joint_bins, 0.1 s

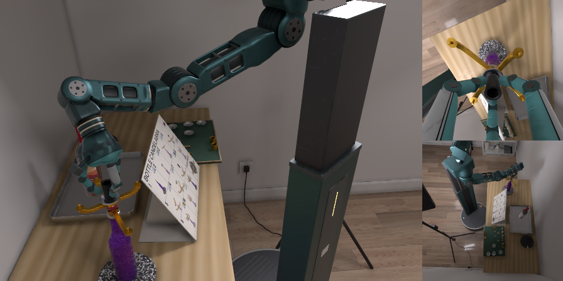R joints -75 65 42 42 -112 90, 164 564 349, 0 0 -100, 100 -1 0, 27, tips 0 -22 152, 19 11 152, -19 11 152. Torso joints 759. Base. Camera -511 856 901, 61 -59 -52, -70 -71 -2

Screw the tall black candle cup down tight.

128 127 131 129 126 128 36 128 128 128 127 127 128 128 128 128 128 128 128 128
